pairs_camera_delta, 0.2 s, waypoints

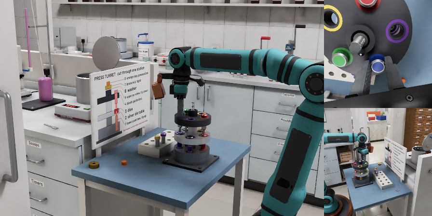R 75 18 1607, -2 97 26, -13 25 -96, 25. Camera 1442, 1 -97 -26

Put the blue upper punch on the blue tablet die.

position x=+0 y=+0 z=+0 rotation rx=-0.1 ry=+0.0 rz=+0.0 grip=+10
